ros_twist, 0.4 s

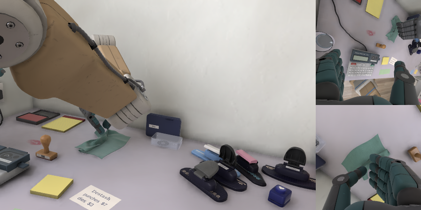R 572 -497 81, 0 1 -100, -6 100 1, 6, tips 0 -18 180, 43 14 184, 14 14 184, -14 14 184, -43 14 184. L 598 -119 235, -15 -40 -90, -40 -81 42, 156, tips 0 97 180, 43 -93 183, 14 -93 183, -14 -93 183, -43 -93 183. Camera -293 -282 426, 86 -43 -29, -43 -90 7

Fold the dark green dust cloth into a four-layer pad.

right_twist: {linear: {x: 0.007, y: 0.004, z: 0.013}, angular: {x: 0.00, y: -0.02, z: 1.88}}
right_gripper: {position: 0.000}
right_thumb: {thumb_x: 0.000, thumb_y: 0.013, thumb_z: 0.000}
right_index: {index_x: 0.000, index_y: -0.010, index_z: 0.000}
right_middle: {middle_x: 0.000, middle_y: -0.010, middle_z: 0.000}
right_ring: {ring_x: 0.000, ring_y: -0.010, ring_z: 0.000}
right_little: {little_x: 0.000, little_y: -0.010, little_z: 0.000}
left_twist: {linear: {x: 0.000, y: 0.000, z: 0.000}, angular: {x: 0.00, y: 0.00, z: 0.00}}
left_gripper: {position: 0.156}
left_thumb: {thumb_x: 0.000, thumb_y: 0.000, thumb_z: 0.000}
left_index: {index_x: 0.000, index_y: 0.000, index_z: 0.000}
left_middle: {middle_x: 0.000, middle_y: 0.000, middle_z: 0.000}
left_ring: {ring_x: 0.000, ring_y: 0.000, ring_z: 0.000}
left_little: {little_x: 0.000, little_y: 0.000, little_z: 0.000}
